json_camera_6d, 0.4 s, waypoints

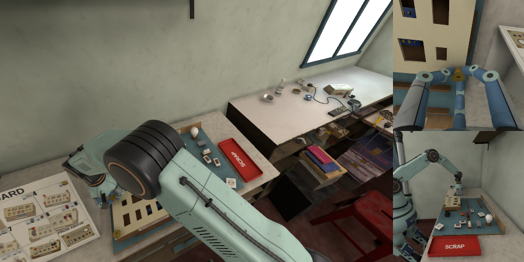R -352 278 649, 0 71 70, -100 2 -2, 18, tips 0 -17 146, 16 6 146, -11 12 145. Base. Camera 732, 0 -71 -70
{"arm": {"position": [-0.352, 0.278, 0.649], "rotation": [0.026, 0.701, -0.713, -1.000, 0.017, -0.020], "gripper": 0.018, "thumb": [0.000, -0.017, 0.146], "index": [0.016, 0.006, 0.146], "middle": [-0.011, 0.012, 0.145]}, "base": [0.000, 0.000, 0.000]}

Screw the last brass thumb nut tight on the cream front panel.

{"arm": {"position": [-0.351, 0.278, 0.648], "rotation": [-0.436, 0.632, -0.640, -0.900, -0.307, 0.310], "gripper": 0.003, "thumb": [0.000, 0.000, 0.138], "index": [-0.007, 0.000, 0.134], "middle": [0.001, -0.010, 0.133]}, "base": [0.000, 0.000, 0.000]}
